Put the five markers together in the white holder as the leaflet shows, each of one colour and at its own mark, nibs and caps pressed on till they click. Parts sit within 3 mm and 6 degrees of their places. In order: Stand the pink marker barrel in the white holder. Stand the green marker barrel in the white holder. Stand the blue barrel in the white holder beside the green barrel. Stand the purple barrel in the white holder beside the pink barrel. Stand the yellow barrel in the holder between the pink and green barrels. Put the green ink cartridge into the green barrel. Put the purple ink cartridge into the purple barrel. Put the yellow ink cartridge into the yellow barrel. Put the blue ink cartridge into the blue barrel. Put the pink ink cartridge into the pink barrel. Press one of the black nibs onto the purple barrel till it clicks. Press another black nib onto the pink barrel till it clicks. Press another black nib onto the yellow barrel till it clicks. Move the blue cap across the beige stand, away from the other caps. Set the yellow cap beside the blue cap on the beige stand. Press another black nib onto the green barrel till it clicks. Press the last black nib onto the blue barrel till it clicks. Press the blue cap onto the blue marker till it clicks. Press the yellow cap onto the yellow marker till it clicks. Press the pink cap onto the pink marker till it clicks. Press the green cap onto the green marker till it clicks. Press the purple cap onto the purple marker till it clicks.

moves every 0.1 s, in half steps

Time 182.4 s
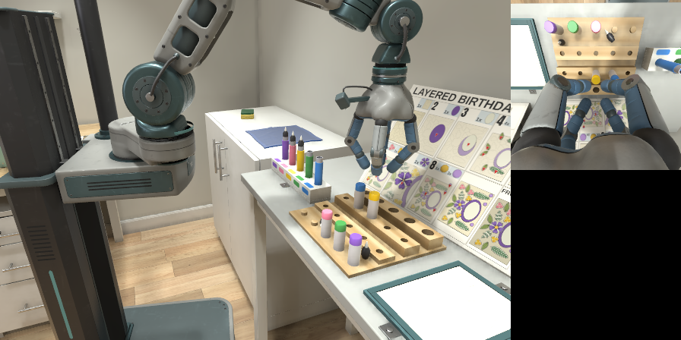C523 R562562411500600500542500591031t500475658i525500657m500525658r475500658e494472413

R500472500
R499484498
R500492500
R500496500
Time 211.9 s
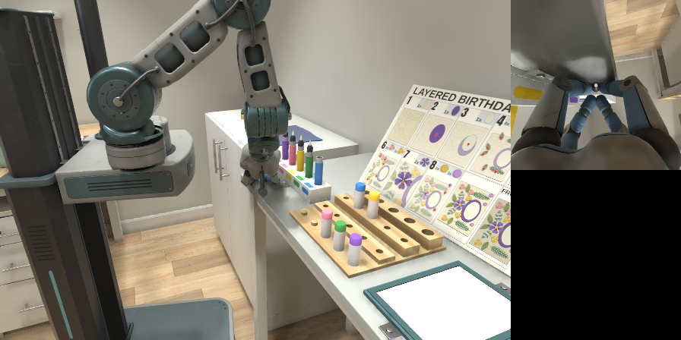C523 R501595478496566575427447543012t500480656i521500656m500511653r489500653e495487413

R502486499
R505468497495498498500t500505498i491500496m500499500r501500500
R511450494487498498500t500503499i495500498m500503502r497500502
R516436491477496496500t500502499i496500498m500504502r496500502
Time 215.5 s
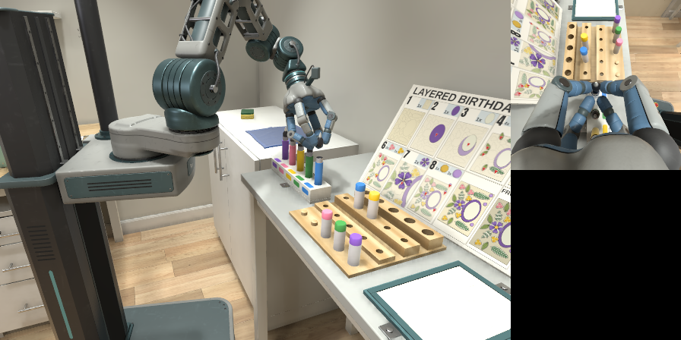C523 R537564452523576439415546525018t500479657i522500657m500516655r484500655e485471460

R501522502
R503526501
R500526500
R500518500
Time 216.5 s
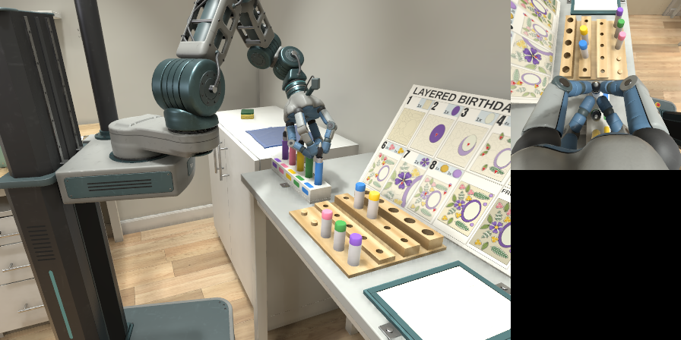C523 R537570452523576439415546525018t500479657i522500657m500516655r484500655e487473462

R500510500
R500512500
R500512500
R500510500
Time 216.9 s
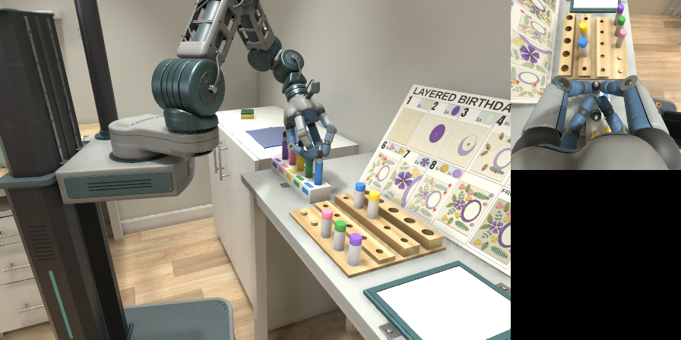C523 R537573452523575438415546525018t500479657i522500657m500516655r484500655e488474463

R500506500
R500500500t500503499i494500498m500499500r501500500
Rt500504498i493500497m500498499r502500499
hold
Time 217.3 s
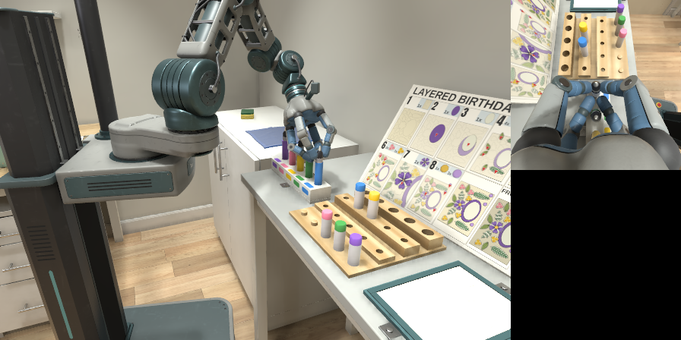C523 R537573452523575438415546525016t500479656i521500656m500514654r486500654e488474463

hold
Rt500504499
hold
Rt500506498i490500496m500496498r504500498
Rt500511495i483500492m500489494r511500494
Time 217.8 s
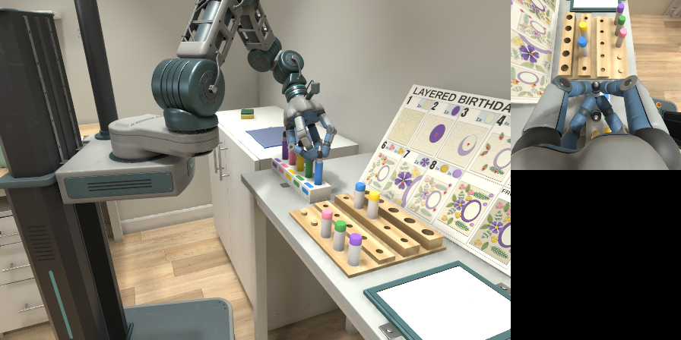C523 R537573452523575438415546525014t500480657i521500656m500512653r488500653e488474463

Rt500516492i475500487m500483490r517500490
Rt500517491i473500485m500483489r517500489
hold
Ri474500485
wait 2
R500504500
R500508500
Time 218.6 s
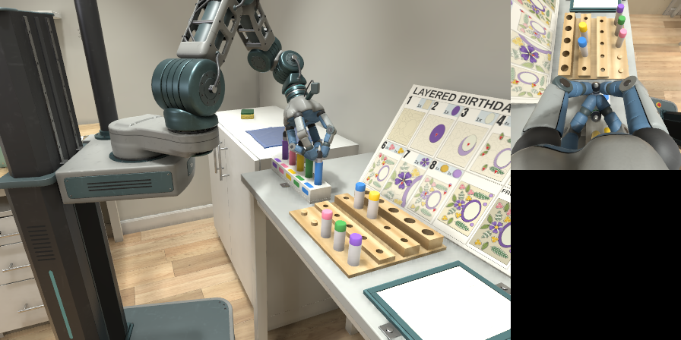C523 R537573452523575438415547525009t500481656i520500656m500509652r491500652e488474463

R500512500
R500518500
R502520499
R502500499500500500500
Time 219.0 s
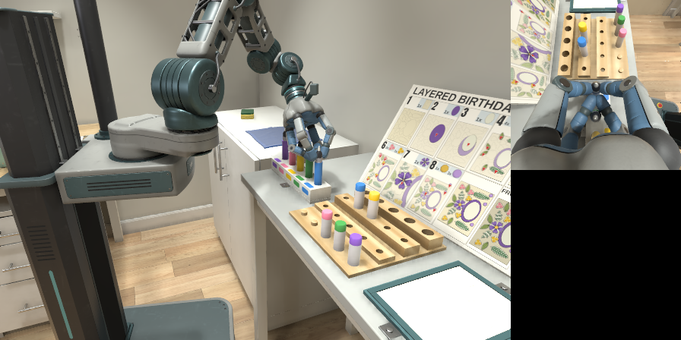C523 R537573452523575438416548525009t500481656i520500656m500509652r491500652e488475464

hold
R502502499501500502500
R500502500
hold
hold
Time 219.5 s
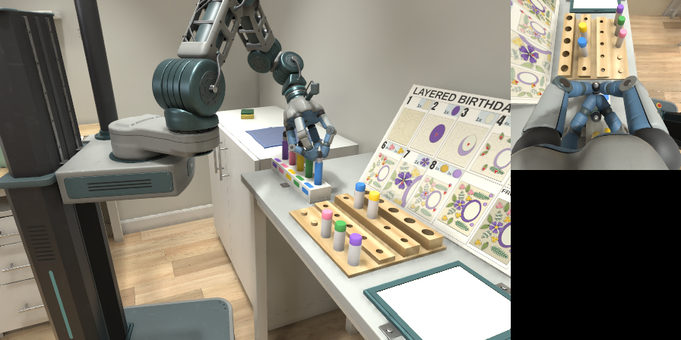C523 R537573452523575438415547525009t500481656i520500656m500509652r491500652e488475464

R500500500
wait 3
Ri475500486m500485491r514500491
Rt500508496i488500494m500493496r507500496
Rt500499500i501500500m500501500r499500500
Rt500498500i502500500m500503500r497500500
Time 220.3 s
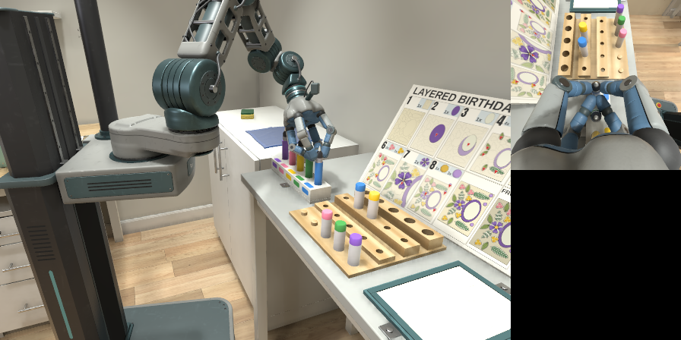C523 R537573452523575438415547525013t500479656i522500657m500511652r489500652e488474464

Rt500496500i504500500m500505500r495500500
Rt500492500i507500500m500512502r488500502
Rt500490500i509500500m500514503r486500503
Rt500493501i506500501m500513504r487500504
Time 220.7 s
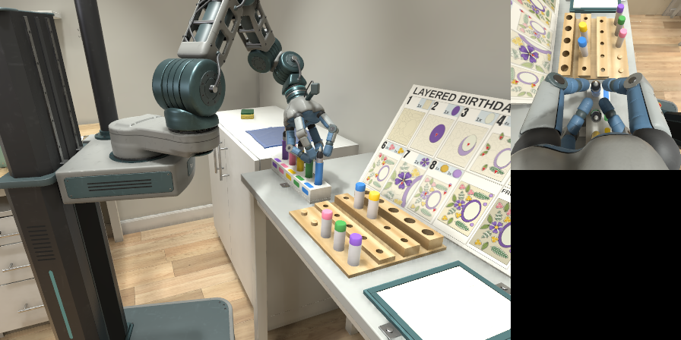C523 R537573452523575438415547525034t500470656i529500657m500523655r477500654e488474464

Rt500498501m500509503r491500503
hold
Rm500503501r497500501
Rr498500501
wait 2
R499492503
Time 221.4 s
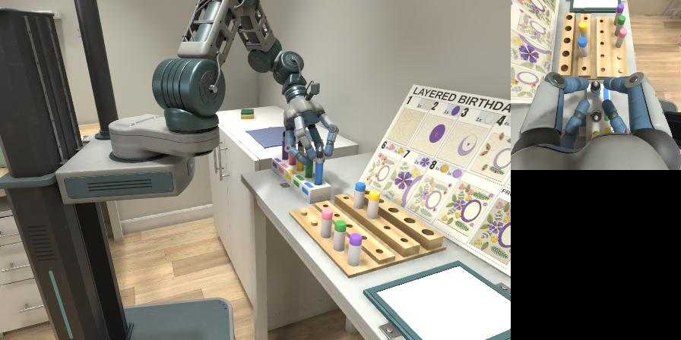C523 R537573452523575438415547525041t500470657i531500658m500530657r470500657e488474464

R496482509
R494464517
R492446523
R492430523506500503500
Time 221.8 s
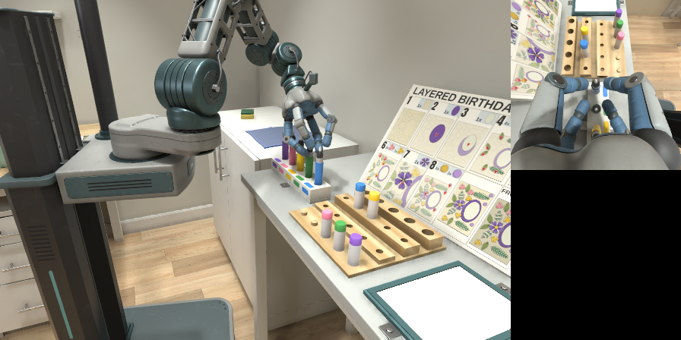C523 R536566455523575438415547525041t500470657i531500658m500530657r470500657e486471463

R492424518515500506500
R497438504524500510500
R505456488532500512500
R509470479535500513500
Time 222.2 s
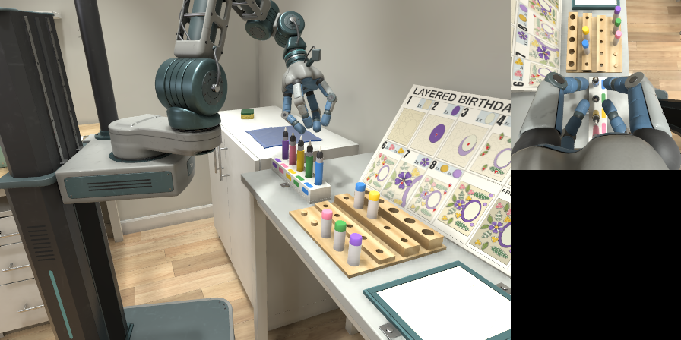C523 R535553457518586451413537532041t500470657i531500658m500530657r470500657e481464450

R509478475536500515500
R509486475536500515500
R509490475537500514500
R510496472536500512500
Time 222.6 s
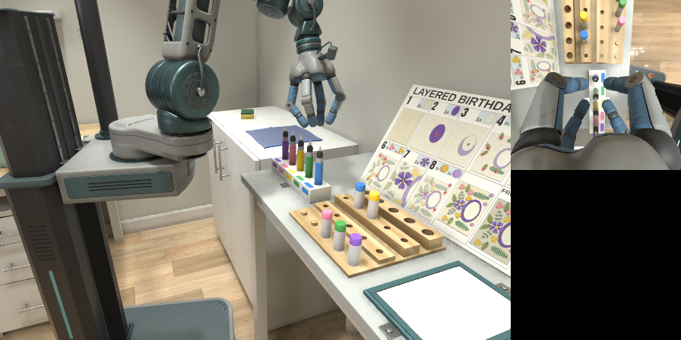C523 R537550452509596475410519539041t500470657i531500658m500530657r470500657e476462434

R510502472536500512500
R510512476532500512500
R505518481525500509500
R503520489517502506500
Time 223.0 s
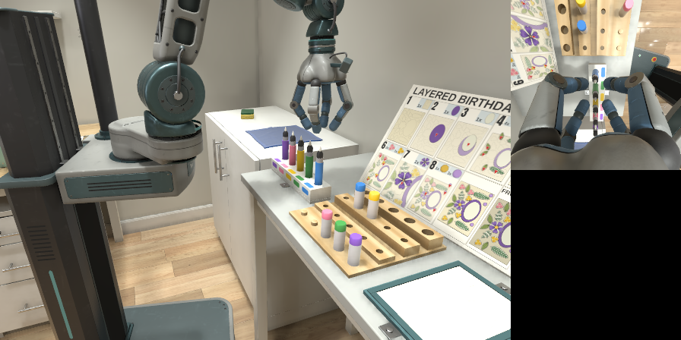C523 R538552448501600496409503541041t500470657i531500658m500530657r470500657e475462425

R502518495
R502512499504500500500
R500506500
hold
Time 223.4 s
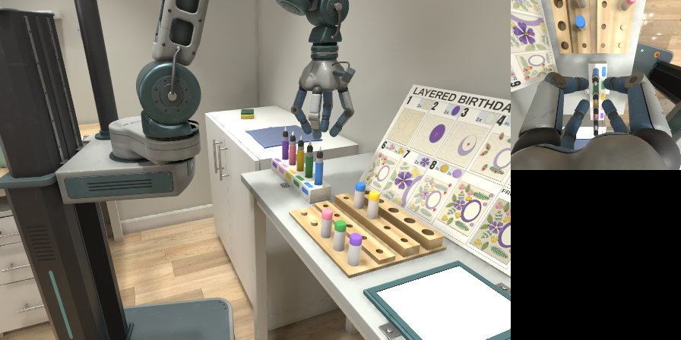C523 R539555448500600500409500541041t500470657i531500658m500530657r470500657e476462423

R500502500
hold
hold
hold
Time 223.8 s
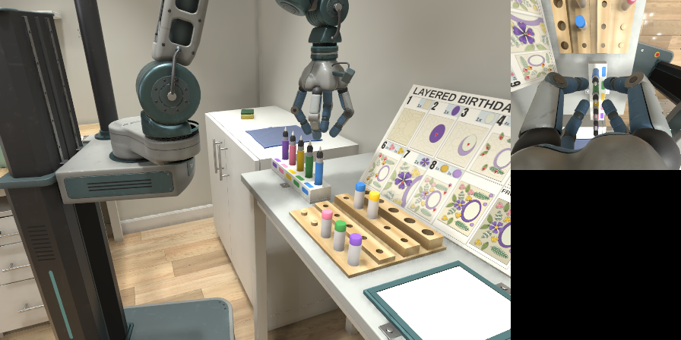C523 R539555448500600500409500541041t500470657i531500658m500530657r470500657e476462423

R503500496500516500500
R505502493500532500500t500504500i495500500m500497500r504500500
R510506485500538500500t500506498i490500497m500492497r510500497
R514510481500538500500t500503500i496500500m500497500r503500500
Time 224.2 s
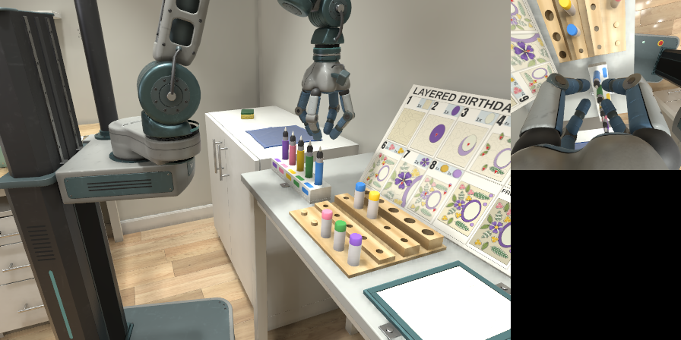C523 R540556445500600500420500560033t500474656i525500656m500526656r475500656e477462423

R521512472500540500500t500507497i489500495m500489496r511500495
R526514465500540500500t500499501i502500501m500502502r498500501e519512489
R530518459500538500500t500504499i492500497m500494498r508500497
R532520455500538500500t500497502i505500503m500505503r495500503
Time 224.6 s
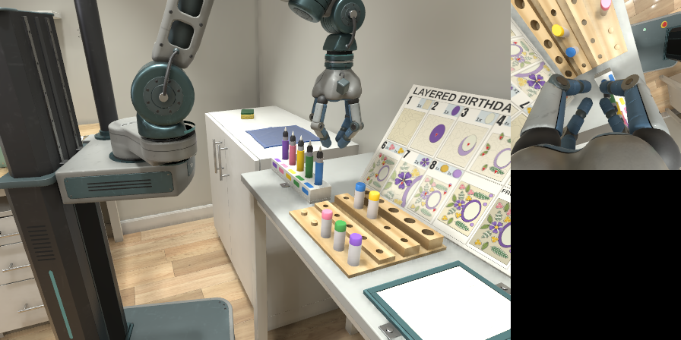C523 R546559438500600500440500580026t500477656i521500655m500522655r479500655e481465422

R536520453500538500500m500504502
R534522454500538500500
R532522455499540498500i503500501r497500501
R529524461499540498500t500499500m500501500
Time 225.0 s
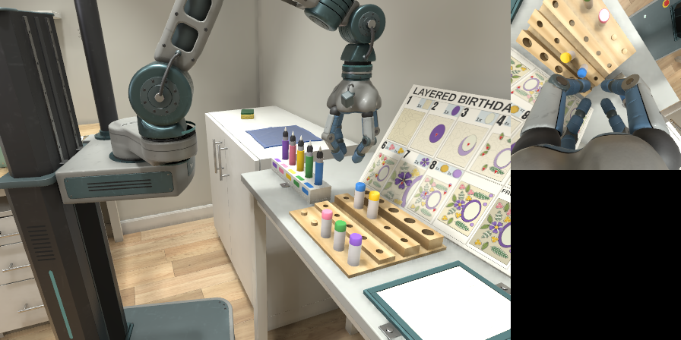C523 R553564428500600500466500594033t500474657i526500658m500526658r474500658e488467419

R526524468499538498500
R519522473500538500500
R516520480500538500500
R510520485500538500500
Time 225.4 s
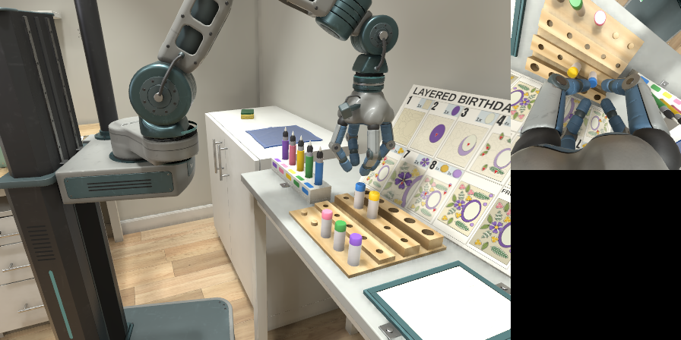C523 R557569423499600500493500600034t500473657i526500658m500526657r474500658e493470418

R507518492499538498500
R503516494499538498500
R503512496500538500500
R501508497500540500500
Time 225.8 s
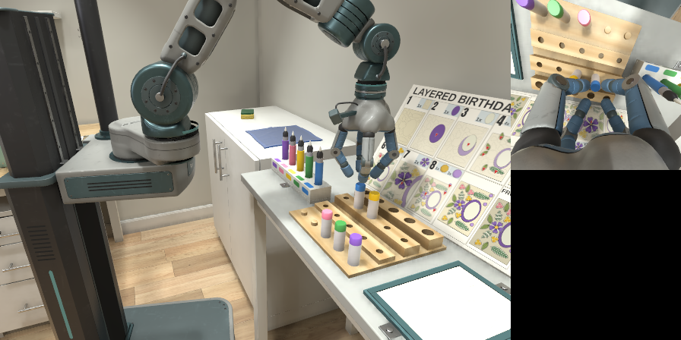C523 R558572422500600500521500598034t500473657i526500658m500526657r474500658e495471418

R502504499500540500500
R500502500500536500500
R501502502500522500500
R500502500
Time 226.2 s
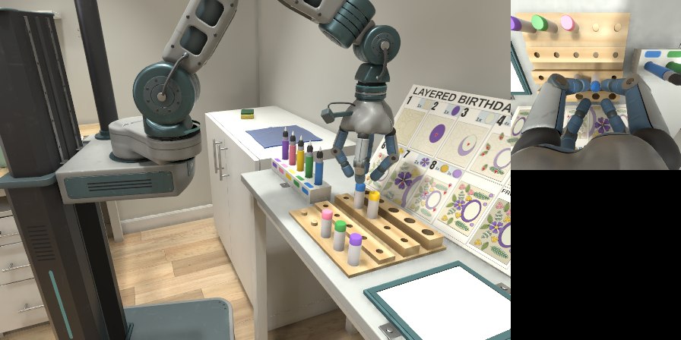C523 R558572422500600500542500591034t500473657i526500658m500526657r474500658e496471419

hold
hold
hold
R499512498
R496526497t500504500i495500500m500495500r505500500
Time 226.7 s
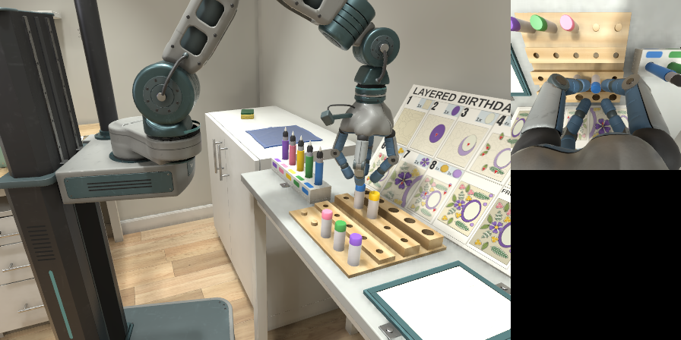C523 R558574421500600500541500591034t500474657i526500658m500526657r474500658e496471418

R496538497
R500542500t500505500i494500500m500495500r505500500
R500534500t500505500i494500500m500495500r506500500
R500522500t500505500i494500500m500495500r505500500
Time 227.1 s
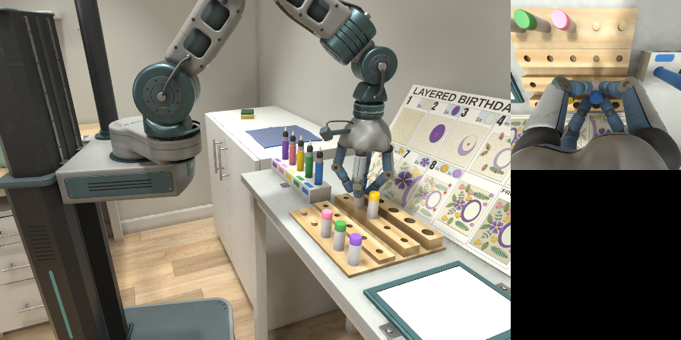C523 R557582421500600500541500591021t500480657i519500658m500520658r480500658e499473419

R500512500t500505500i494500500m500495500r506500500
Rt500505500i500500499m500499500r500500499
Rt500504498i491500496m500492496r509500496
Rt500513492i476500486m500477487r523500486
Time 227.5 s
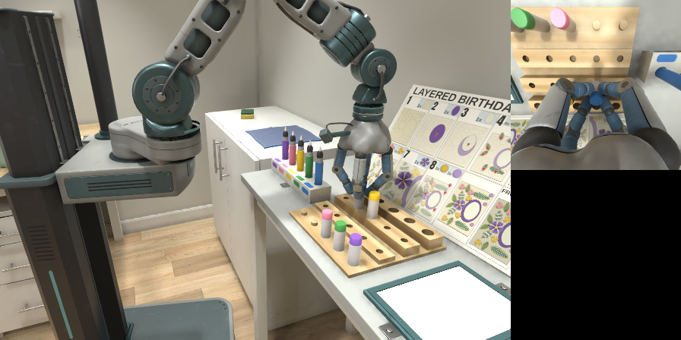C523 R557582421500600500541500591017t500483658i518500658m500519658r482500658e500474419

Rt500521486i465500476m500465477r535500477
Rt500523485i463500473m500464474r537500474
Rt500522486i464500474m500465475
R500496500
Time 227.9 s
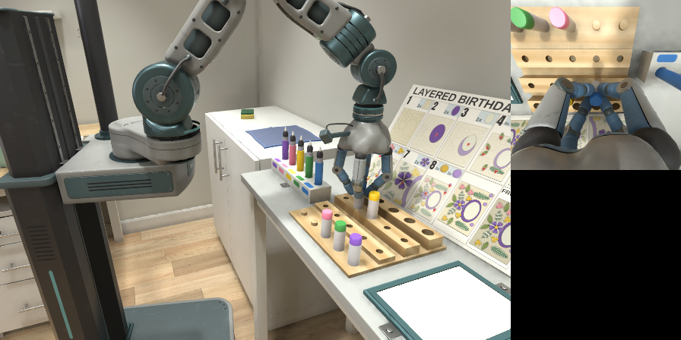C523 R557582421500600500541500591014t500484656i517500657m500517657r483500657e500474419

R500484500
R497462504t500521487
R491438509
R481426524e454474503
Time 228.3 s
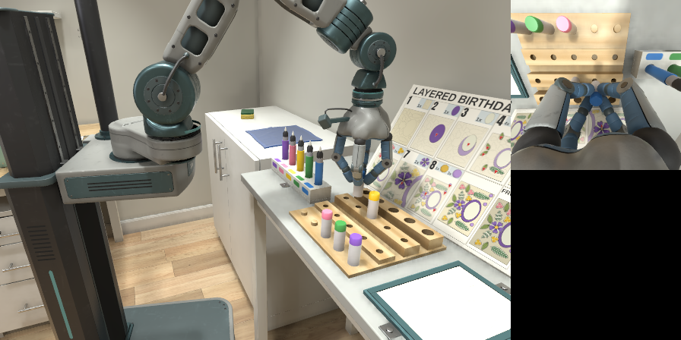C523 R556573423500600500541500591014t500484656i517500657m500517657r483500657e496471419

R470422544
R459426559
R454434569
R451444568
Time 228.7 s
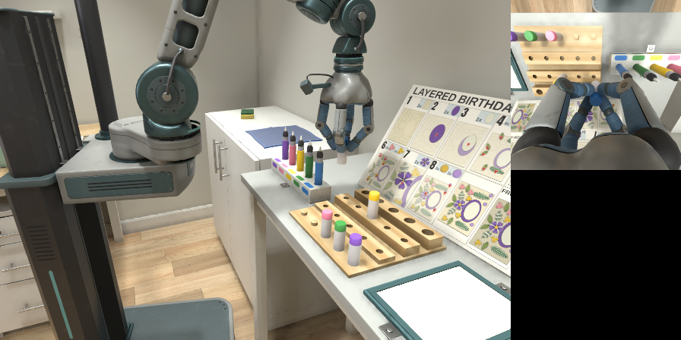C523 R548558435501600500541500591014t500484656i517500657m500517657r483500657e484465421

R452452563
R461464554
R470476544
R479488532
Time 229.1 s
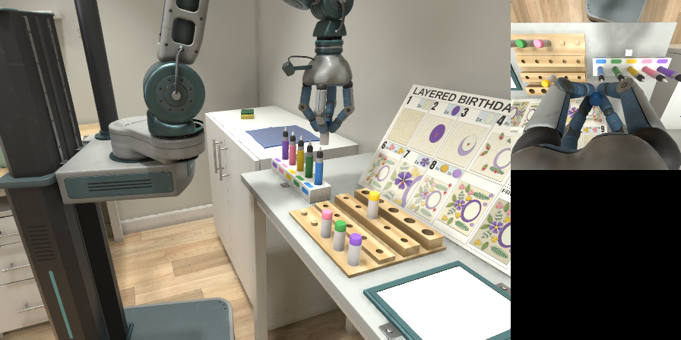C523 R540551445500600500541500591014t500484656i517500657m500517657r483500657e476461424

R487496521
R494502510
R497504504
hold
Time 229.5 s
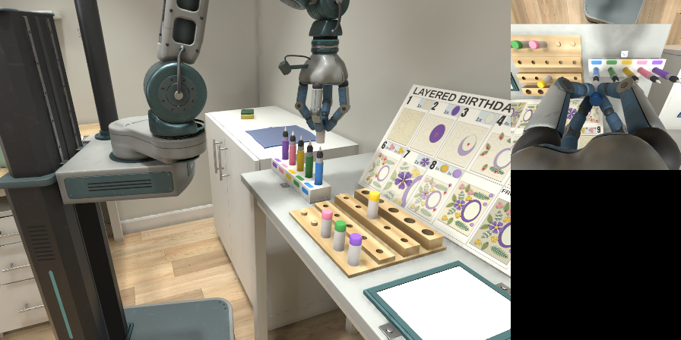C523 R539552447500600500541500591014t500484656i517500657m500517657r483500657e475461424

hold
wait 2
R500512500
R500524500
R500534500
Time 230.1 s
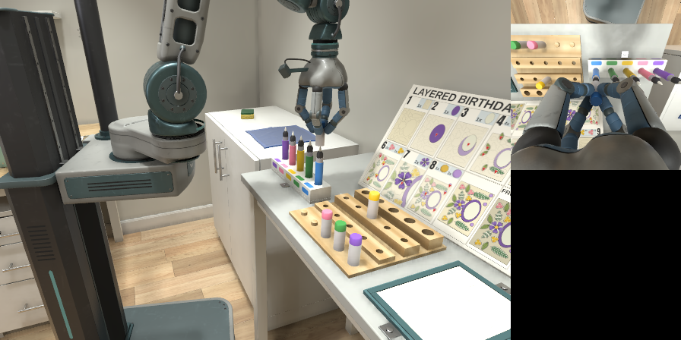C523 R539554447500600500541500591014t500484656i517500657m500517657r483500657e476461424

R500536500
R500536500i464501474m500464474r536501474
R500534500
R500528500
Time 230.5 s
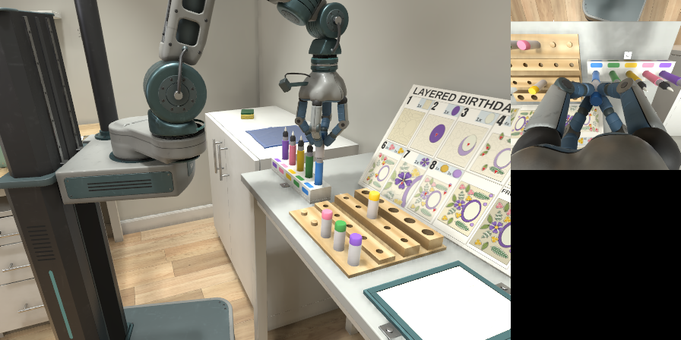C523 R539562447500600500541500591014t500484656i517500657m500517657r483500657e479462426

R500522500
R500518500
R500516500
R498518501
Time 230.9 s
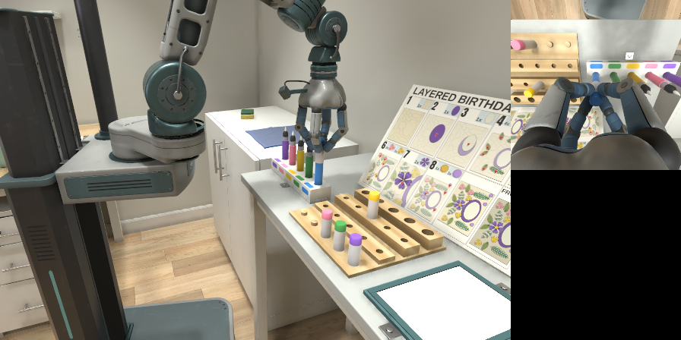C523 R539565448500600500541500591014t500484656i516500657m500517657r483500657e481463426

R499520498i464501475r535501475
R499520498i464500474m500465475
hold
R497510499
R497502499
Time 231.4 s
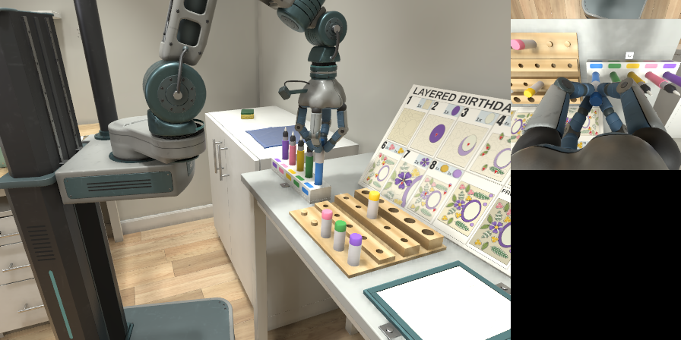C523 R539565448501600500541499591014t500484656i516500657m500517657r483500657e480463426

R499502498
R499502498
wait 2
Rt500511494i480500489m500481489r519500489
Rt500499500i499500500m500499500r500500499
Rt500498500i502500500m500502500r498500500
Rt500496500i504500500m500504500r496500500
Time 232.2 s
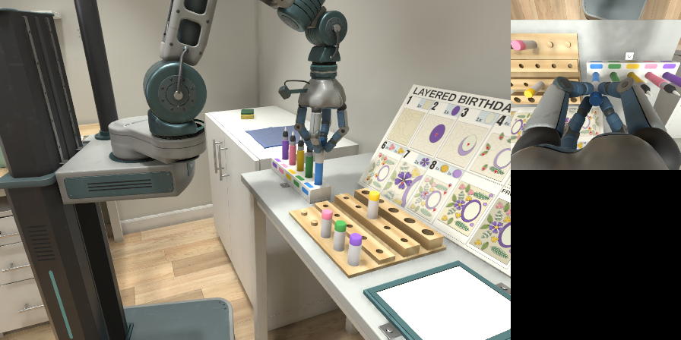C523 R539565448500600500541500591019t500481656i519500658m500519657r481500657e480463426

Rt500496500i504500500m500504500r496500500
Rt500497500i503500500m500503500
Ri504500500m500503500r497500500
Rt500498501
Rt500498501m500502500r498500500
Rt500498501i502500500
Ri501500500
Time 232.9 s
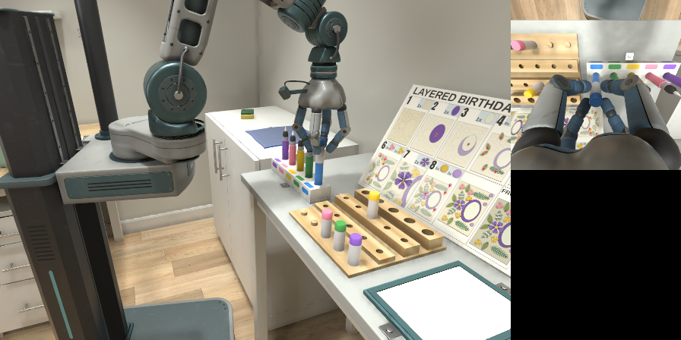C523 R539565447500600500541500591030t500476657i525500657m500524657r475500657e480463426

hold
Rt500499500
R500498500
R500486500
R500472500
R503454496
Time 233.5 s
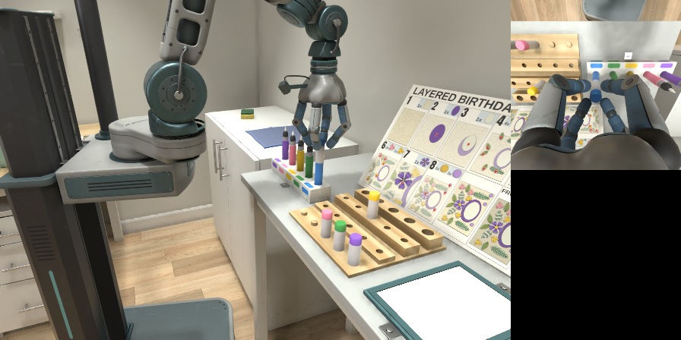C523 R538561447500600500541500591030t500475657i525500657m500525657r475500657e479462426

R506444490t500498500i502500500m500502500r498500500
R519454471
R531476453
R544504430
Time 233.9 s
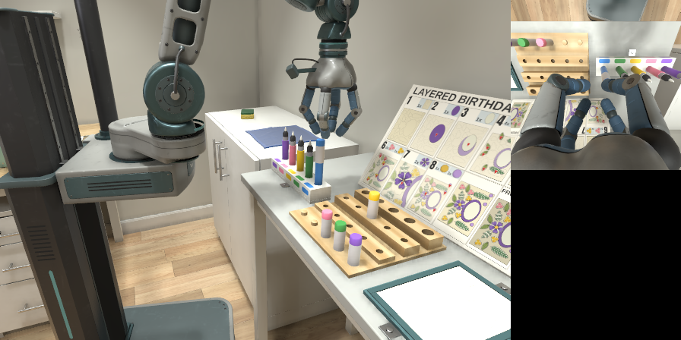C523 R543553440500600500541500591034t500473657i527500657m500526657r474500657e477462423

R554524415
R557538409
R556544412
R550548417e552532469
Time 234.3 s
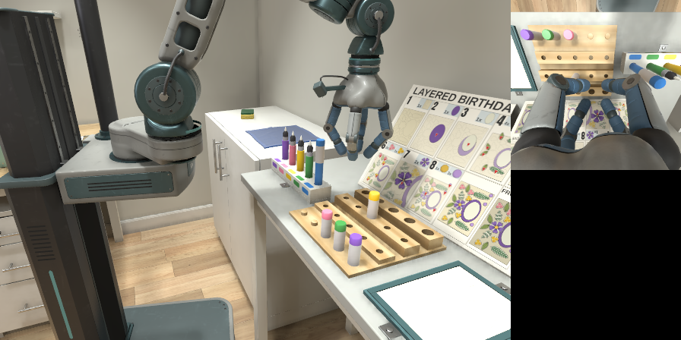C523 R555561422499600500541500591034t500473657i527500657m500526657r473500657e488466419

R546550426e547534469
R534546445
R524540464
R513530482
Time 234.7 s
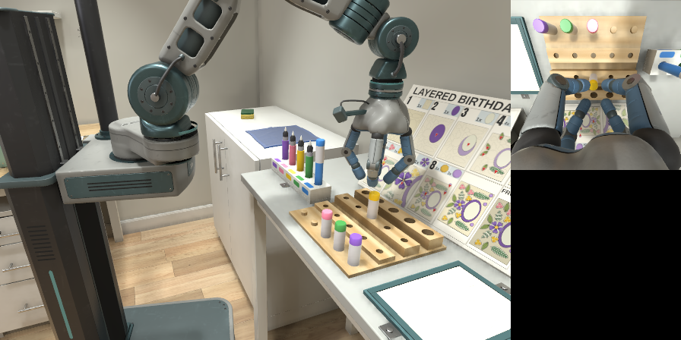C523 R561570411499600500541500591034t500473657i527500657m500526657r473500657e497472414

R507520492
R503512496
hold
hold
hold
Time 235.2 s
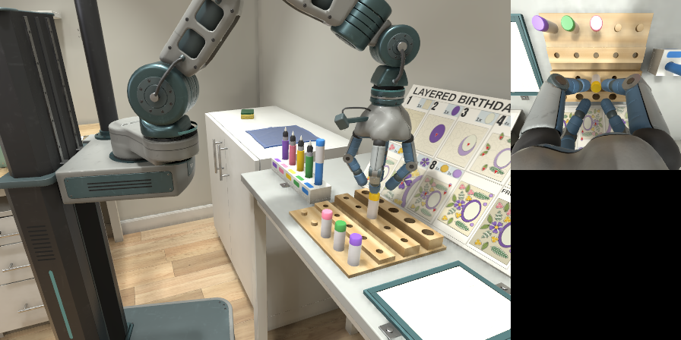C523 R562572410500600500541500591034t500473657i527500657m500526657r473500657e498474413

hold
R498514501
R497528499t500504500i495500500m500495500r504500500
R499538498
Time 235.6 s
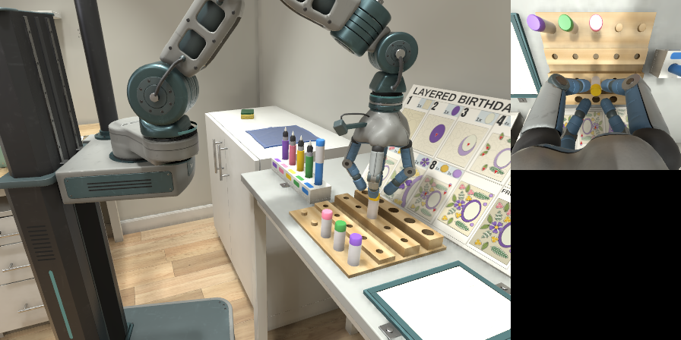C523 R562576410500600500541500591030t500475657i525500658m500524657r475500657e499474413

R500540500t500504500i495500500r504500500
R500534500t500504500i495500500m500495500r504500500
R500524500t500504500i495500500m500495500r504500500
R500512500t500504500i495500500m500495500r504500500
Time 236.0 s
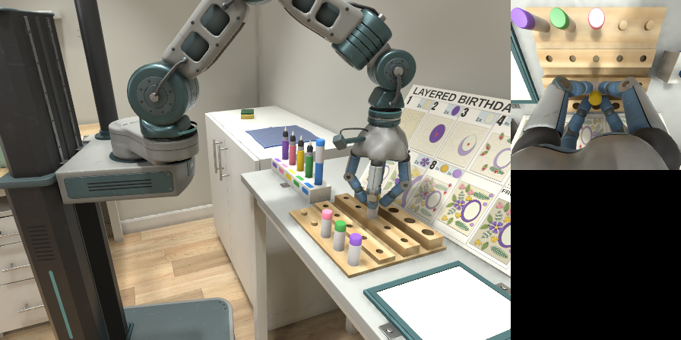C523 R562582410500600500541500591020t500480657i519500658m500519657r480500657e502477413

R500506500t500504500i495500500m500495500r504500500
Rt500503498i494500497m500494497r505500497
Rt500513493i480500488m500480488r519500489
Rt500521487i468500478m500468478r531500479
Rt500523486i465500475m500465475r535500476
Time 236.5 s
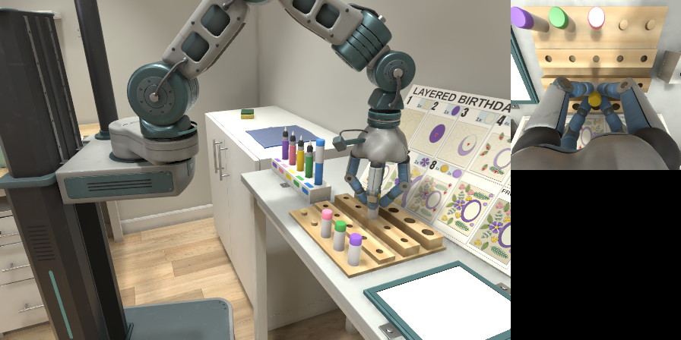C523 R562583410500600500541500591015t500482656i516500657m500516656r482500656e502477413

Rm500467476
R500494500i467500476
R500482500
R497460504
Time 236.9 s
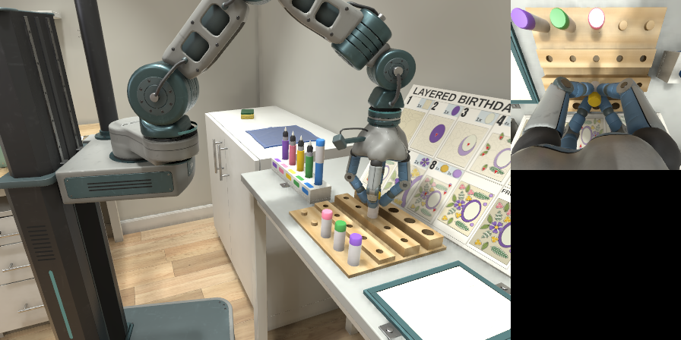C523 R562581410500600500541500591014t500482656i515500656m500516656r482500656e501476413

R496436509
R490418519
R483412532
R476418548
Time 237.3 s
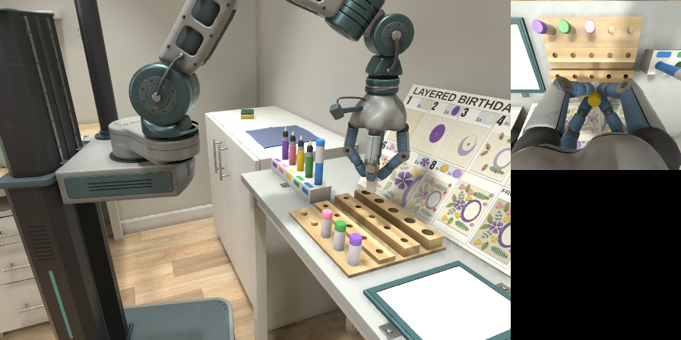C523 R560566414500600500541500591014t500482656i515500656m500516656r482500656e494470415

R469428563
R460440577
R455450584
R453460588
